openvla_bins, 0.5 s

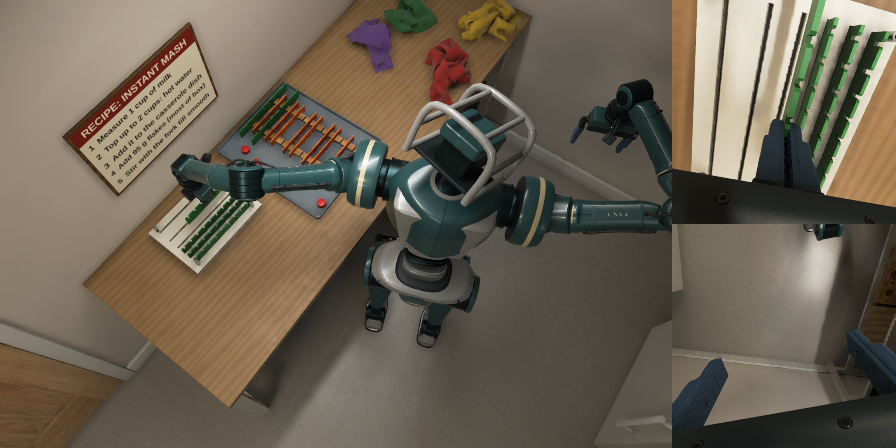R 710 -221 1405, 3 40 91, -96 -24 14, 110. L -420 -76 1644, 3 41 91, 79 55 -27, 3. Base. Camera 2379, -3 -40 -91

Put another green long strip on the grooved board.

128 128 128 128 128 128 255 95 174 131 129 128 130 0 128 128 128
